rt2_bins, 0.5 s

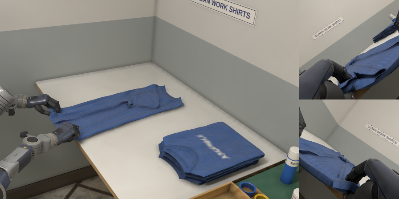R 464 -102 807, 62 26 -74, 69 28 67, 2, tips 16 41 120, 23 58 124, 6 58 123, -10 41 63, -21 40 57. L 467 118 807, 63 -25 -74, -68 28 -68, 1, tips 16 -43 120, 23 -59 124, 6 -60 123, -10 -41 62, -21 -39 56. Base. Camera -7 -1306 1692, 51 72 -47, 83 -55 7

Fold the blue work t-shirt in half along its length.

0 130 130 133 128 128 128 255 128 133 126 128 123 127 127 123 127 127 129 125 128 129 125 131 126 132 128 128 128 255 129 122 125 127 133 126 128 133 126 128 128 125 128 128 126 128 128 128
